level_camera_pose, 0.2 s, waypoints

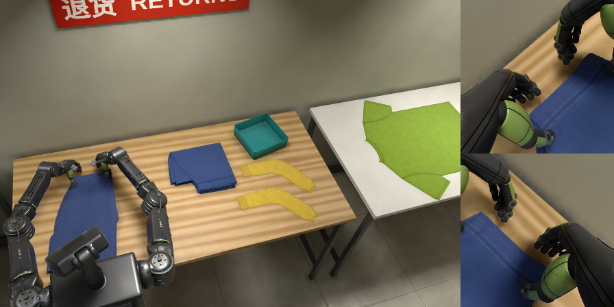R -500 1626 1213, -17 98 -12, -59 0 81, 60, tips 15 9 124, 21 84 125, 4 85 125, -13 85 122, -28 87 109. L -613 1630 1173, 21 98 0, -1 0 -100, 61, tips 15 -9 125, 21 -84 125, 4 -85 126, -13 -85 122, -28 -87 109. Base. Camera 1673, 6 77 64, 100 -8 0
R375907553483598488441500581060t500500500i500500500m500500500r500500500l500500500 L347907543521598500499500400061t500500500i500500500m500500500r500500500l500500500 B500500500

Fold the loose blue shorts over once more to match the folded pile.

Rl500501500 L347908543521598500499500400061
